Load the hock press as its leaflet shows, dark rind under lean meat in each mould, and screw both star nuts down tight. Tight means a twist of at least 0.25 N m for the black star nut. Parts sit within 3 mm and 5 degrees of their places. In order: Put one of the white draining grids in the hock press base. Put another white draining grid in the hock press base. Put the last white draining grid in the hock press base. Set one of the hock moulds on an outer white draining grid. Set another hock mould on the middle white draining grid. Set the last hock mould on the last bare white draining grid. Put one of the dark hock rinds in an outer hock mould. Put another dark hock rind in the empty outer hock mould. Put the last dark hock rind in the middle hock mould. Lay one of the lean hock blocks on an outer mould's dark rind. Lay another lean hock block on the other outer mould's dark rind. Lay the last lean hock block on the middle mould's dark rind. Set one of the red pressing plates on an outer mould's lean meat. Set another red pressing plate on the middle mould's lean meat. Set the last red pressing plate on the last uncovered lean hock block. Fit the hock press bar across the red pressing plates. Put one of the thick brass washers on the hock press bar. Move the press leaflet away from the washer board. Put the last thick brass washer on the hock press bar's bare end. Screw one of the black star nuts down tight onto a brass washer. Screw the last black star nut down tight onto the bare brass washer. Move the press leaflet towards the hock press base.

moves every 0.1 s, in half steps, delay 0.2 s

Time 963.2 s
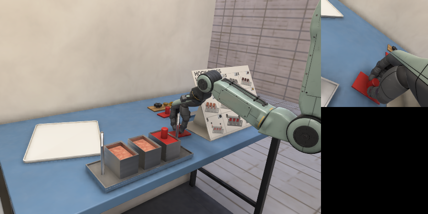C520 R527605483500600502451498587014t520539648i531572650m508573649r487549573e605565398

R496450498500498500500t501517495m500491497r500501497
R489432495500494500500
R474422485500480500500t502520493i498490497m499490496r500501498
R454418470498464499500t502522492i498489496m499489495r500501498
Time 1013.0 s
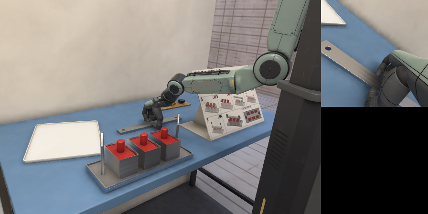C520 R497615503497600502440497580018t522529628i523582630m508552590r487548580e589530437

Rt502514495i503484493m500500496r500500496
Rt502515495i503483493m500500496
Rt501517495i503482493m500500496r500500496
Rm500500496
Ri503482492m500500496r500500497
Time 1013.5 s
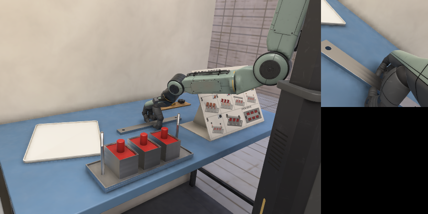C520 R497615503497600502440497580017t522531628i523581630m508553585r487548575e589530437

Rt502517494m501500496r500501497
R503502500
R503500500m500500497r500501497
R501496498m500500497r500501497
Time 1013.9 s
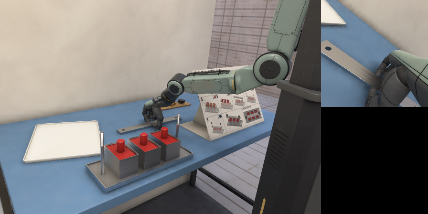C520 R497615503498600502440497580016t522531628i523581630m508553580r487549571e589530437

R501494498500500500500
R500492500m500501498r500501498
R500488500
R500486500
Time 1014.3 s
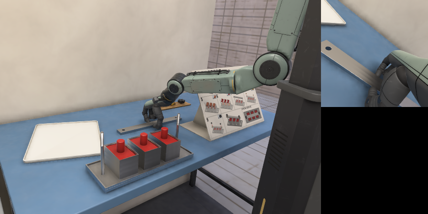C520 R498615503498600501440498580016t523531629i523580631m508553577r487550568e589530437

R499482502
R499480502
R500480500
R500478500
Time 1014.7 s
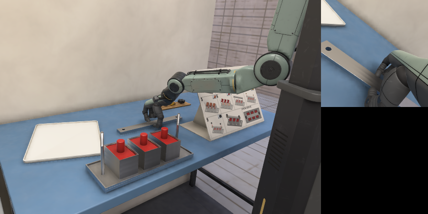C520 R498613503498600502440497580017t523531630i523580631m508554576r487551568e590530437

hold
hold
hold
R500486500
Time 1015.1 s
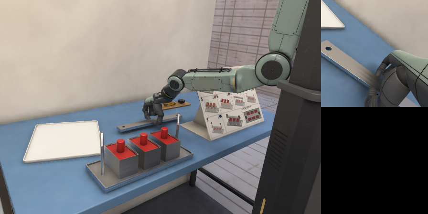C520 R498611503498600502440497580017t523531630i523580631m508554576r487551568e590530436

R501480498
R500472497
R499468494t501518492r499501500
R500464493
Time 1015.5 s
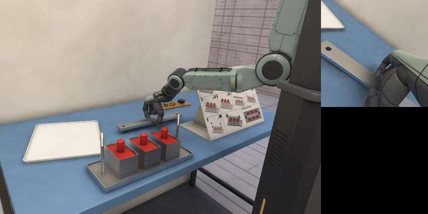C520 R498609503498600502440497580017t523531630i523580631m508554576r487551568e591530436

R501460488
R500454480
R500454473
R499454464
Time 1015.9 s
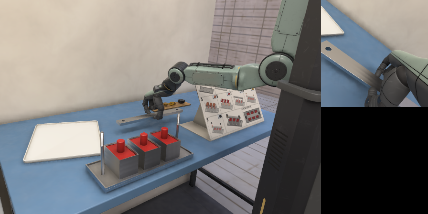C520 R497601500498600502440497580017t523531630i523580631m508554576r486552567e594530434

R498454454
R498456444498498499500
R497460439
R496466433
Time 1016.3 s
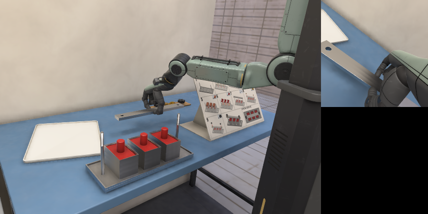C520 R497593491498600502439497579017t523531630i523580631m508554576r486552567e598530432

R495468432
R496468430497498500500
R496470430
R496470430
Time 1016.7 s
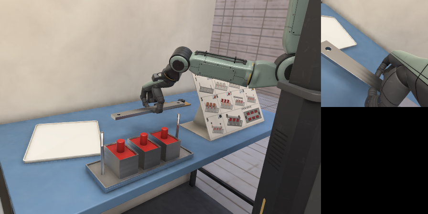C520 R496586476498600502439497579017t523531630i523580631m508554576r486552567e603530431

R497470429
R496472430498498499500
R496472430
R496470430
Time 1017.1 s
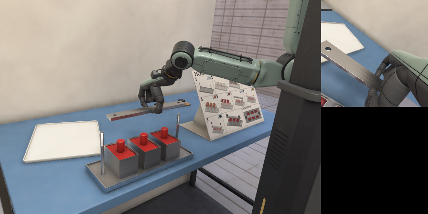C520 R495581460498600502438497579017t523531630i523580631m508554576r486552567e604530433

R496470430
R496472430497498498500
R498472432
R496474433
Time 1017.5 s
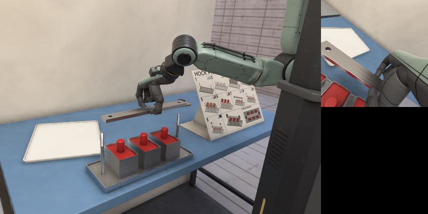C520 R494576445499600502438498578017t523531630i523580631m508554576r486552567e602530434

R496478440
R496482448498498499500
R497486453
R500496463
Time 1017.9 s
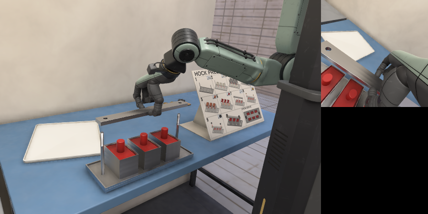C520 R493572431499600501437498578017t523531630i523580631m508554576r486552567e598530434

R500504473
R499508487
R500506497
R500502500
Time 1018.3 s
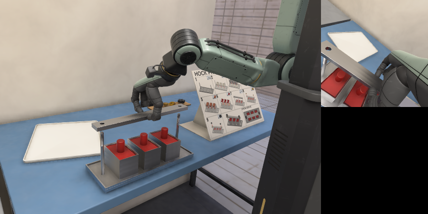C520 R493574425499600501437499578017t523531630i523580631m508554576r486552567e596530434

R502496501
hold
hold
R502496501499500502500
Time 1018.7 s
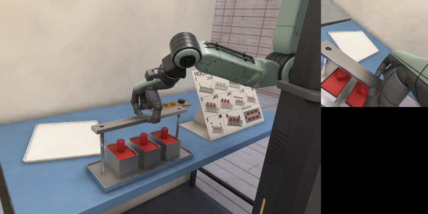C520 R493575425499600501437499578017t523531630i523580631m508554576r486552567e596530434

R502500501
R501502498500498500500
R501500498
R500498500
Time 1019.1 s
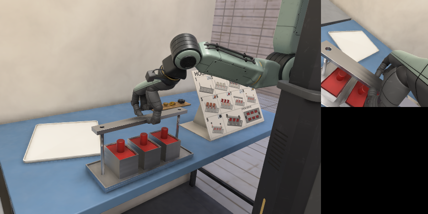C520 R493577425499600500437499577017t523531630i523580631m508554576r486552567e596530434

R502496501499504502500
R502496501
R503496500502500501500
R501496498
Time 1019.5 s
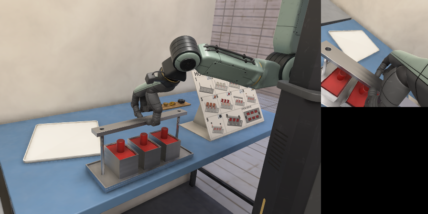C520 R493578425499600500438499578017t523531630i523580631m508554576r486552567e597530434

R500494500500498500500
hold
Rt500518491
R503494500
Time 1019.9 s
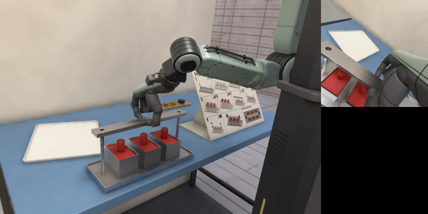C520 R493578425499600500437499577017t523531630i523580631m508554576r486552567e597530434

R503500500
R500510500
R500516500
R500520500
R503520500
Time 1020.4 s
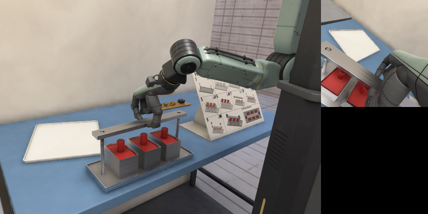C520 R493581425499600500437499578017t522531629i523580631m508554576r486552567e597530434

R503518500
R502514501
R500508500
hold
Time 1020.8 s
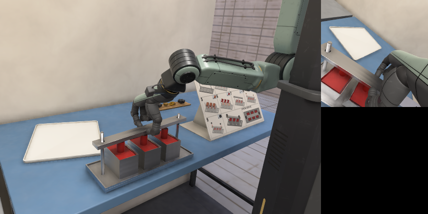C520 R493587425499600501437499577017t522531629i523580631m508554576r486552567e597530434

hold
R500502500t500514495i502486494
Rt500505498i501495498
Rt500499500i500500501
Ri500501500
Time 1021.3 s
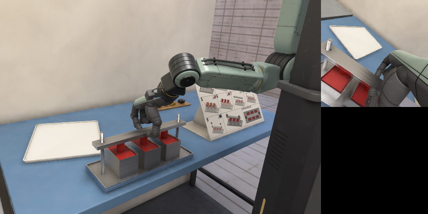C520 R493588425498600501437498578017t522531629i523580631m508554576r486552567e597530434

Rt500499500
Rt500499500i500501500
Rt500497500i499503499
Rt500493500i499507499m500499504r500499503
Rt500495499i499506499m500499508r500499506
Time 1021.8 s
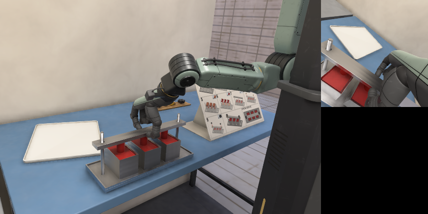C520 R493588425498600500437499577021t522528630i522583631m508554576r486552567e597530434

Rt500499499i500502499m500498509r501499506
R502498501i500499500m500500507r501499507
R503484500m500500505r500499506
R503468500m500501504r500498505
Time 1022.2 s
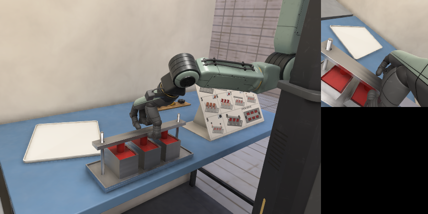C520 R493588425498600500437499577026t522525629i522588630m508552585r487550575e597530434

R516456502
R535450503
R561454504
R581460507
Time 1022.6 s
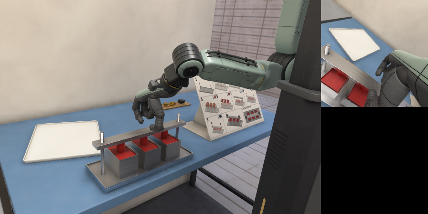C520 R497579426498600500437499577026t522525628i522587631m508553589r487548579e601530436

R589464507
R587468506
R574476507
R554482507
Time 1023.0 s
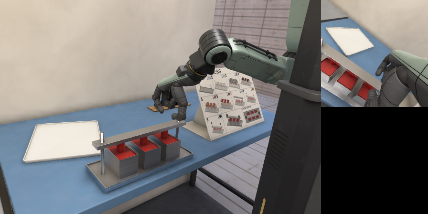C520 R515570427498600500437498577026t522525628i522587631m508553589r487548579e615528444

R529490504
R508498499500500497500
hold
hold
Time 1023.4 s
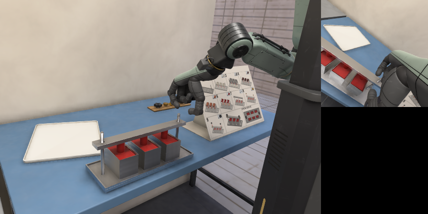C520 R523568428498600500437499577026t522525628i522587631m508553589r487548579e621526448

hold
B500500497
B500500491
B500500484
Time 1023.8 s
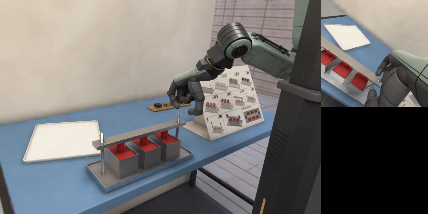C520 R523568428499600500437499578026t522525628i522587631m508553589r487548579e620526448

B500500478
B500500473
R501500503 B500500467
B500500461
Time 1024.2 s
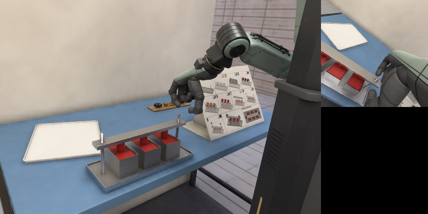C520 R524568433499600500442499581026t522525628i522587631m508553589r487548579e622526446

B500500456
B500500452
B500500448
B500500443
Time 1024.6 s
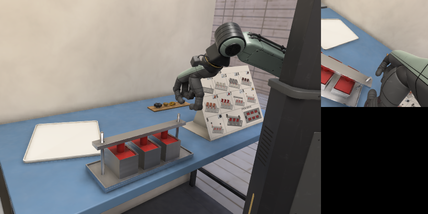C520 R527568443499600500453499588026t522525628i522587631m508553589r487548579e627526443

B500500440
B500500438
R500500500500502500500 B500500435
B500500434
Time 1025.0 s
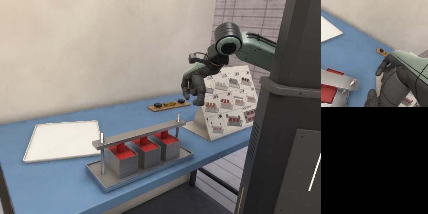C520 R534568455499600501470499595026t522525628i522587631m508553589r487548579e632526437

B500500432
B500500432
B500500432
B500500434
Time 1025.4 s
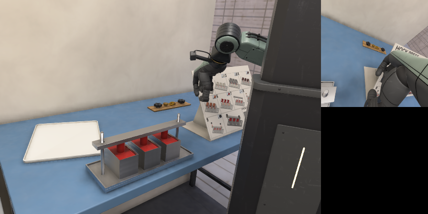C520 R544568468499600501492499600026t522525628i522587631m508553589r487548579e635526430

B500500434
B500500436
B500500439
B500500442
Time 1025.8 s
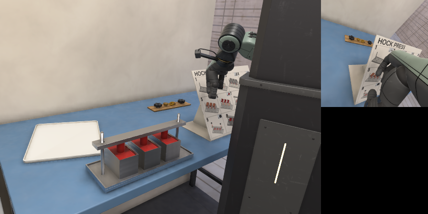C520 R556568478499600501512499599026t522525628i522587631m508553589r487548579e638526422

B500500445
B500500449
B500500453
B500500458
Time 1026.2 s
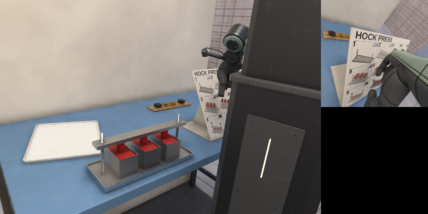C520 R568568485499600501529499596026t522525628i522587631m508553589r487548579e639526415

B500500463
B500500469
B500500475
B500500481
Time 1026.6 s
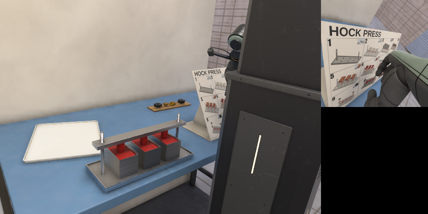C520 R576568488500600501540499592026t522525628i522587631m508553589r487548579e639526411

B500500487
R497500499500498500500 B500500493
B498500498
B491500501
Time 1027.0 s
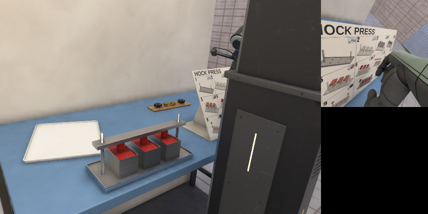C520 R579568489500600501543499590026t522525628i522587631m508553589r487548579e639526409

B480500501
B470500501
B462500501
B454500501
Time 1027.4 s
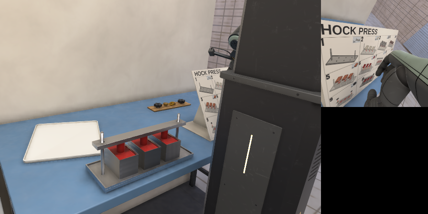C520 R573568484499600501543500590026t522525628i522587631m508553589r487548579e632526404

B449500500
B445500500
B443500500
B442500501
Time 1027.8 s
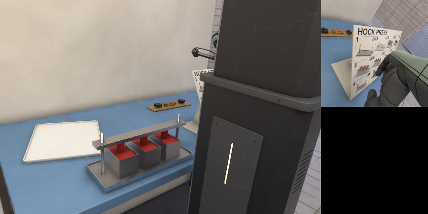C520 R555568470500600501543499590026t522525628i522587631m508553589r487548579e615526391

B444500501
B448500500
R503500501 B453500500
B461500500
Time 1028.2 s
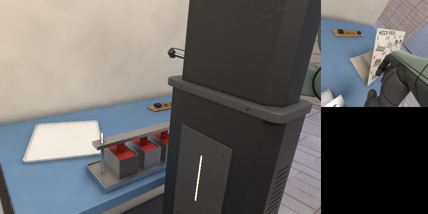C520 R535568455500600501543499590026t522525628i522587631m508553589r487548579e595526375

B469500500
R504500503 B478500500
B489500500
B497500502
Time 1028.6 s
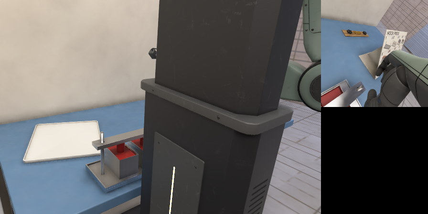C520 R524568446500600501543499590026t522525628i522587631m508553589r487548579e584526366

B500500505
B501500511
B501500517
B500500522
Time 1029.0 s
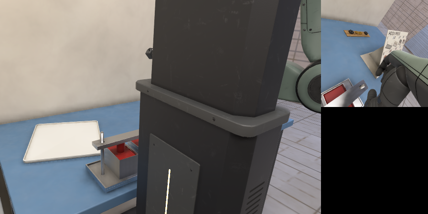C520 R523568445499600501541499591026t522525628i522587631m508553589r487548579e584526367

B499500527
B500500533
R500500500 B500500538
B500500542
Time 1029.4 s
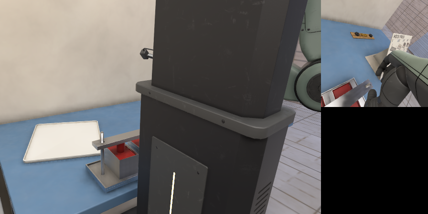C520 R516568443500600501534499594026t522525628i522587631m508553589r487548579e584526370

B500500546
B500500550
B500500554
B500500558
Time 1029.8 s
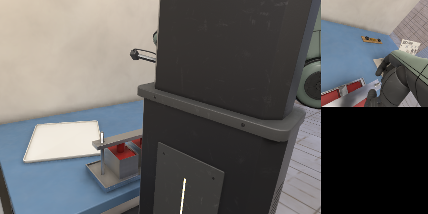C520 R506568438499600501520499598026t522525628i522587631m508553589r487548579e584526376

B500500561
R498500500 B500500563
B500500564
B500500566
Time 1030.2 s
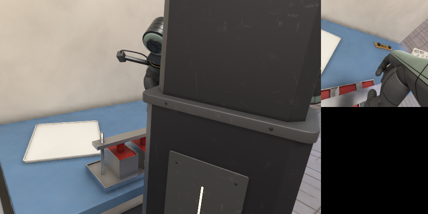C520 R494568430499600501502499600026t522525628i522587631m508553589r487548579e582526383

B500500568
B500500569
B500500569
B500500568
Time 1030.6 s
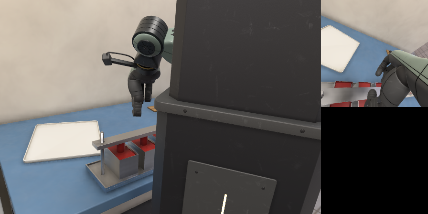C520 R483568418499600501481499598026t522525628i522587631m508553589r487548579e578526391

B500500567
B500500566
B500500565
B500500563
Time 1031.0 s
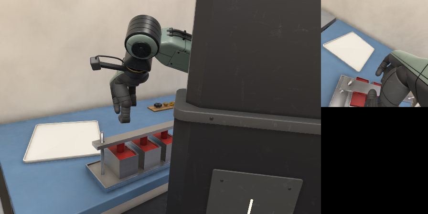C520 R474568405499600501461499592026t522525628i522587631m508553589r487548579e573526397

B500500560
B500500558
B500500554
B500500550
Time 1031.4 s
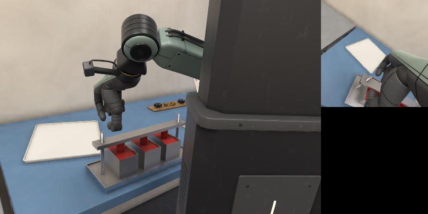C520 R469568391499600500444499583026t522525628i522587631m508553589r487548579e568526402

B500500546
B500500543
R502500501 B500500538
B500500532
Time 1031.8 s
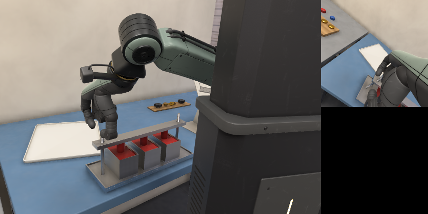C520 R467568380499600500432499574026t522525628i522587631m508553589r487548579e563526406

B500500527
B500500522
B500500517
B500500511
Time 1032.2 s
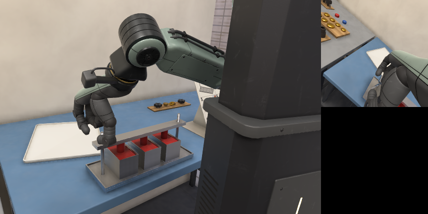C520 R467568373499600500426499568026t522525628i522587631m508553589r487548579e560526407

B500500506
hold
hold
hold
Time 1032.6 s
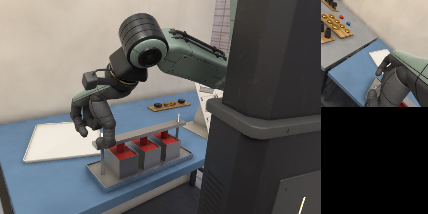C520 R467568371499600500425499566026t522525628i522587631m508553589r487548579e559526408

R500504500
R500516500e500516500
R500532500e500534500
R500544500e500542500
R500552500e501540501
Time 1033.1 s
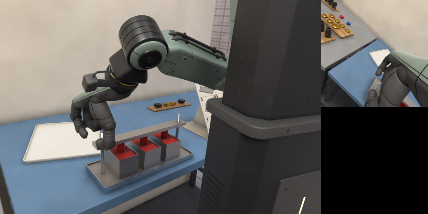C520 R467571371499600500425499566026t522525628i522587631m508553589r487548579e559530408

R500546500e501540501
R500540500e500540500
R500536500e500540500
R500540500e500540500
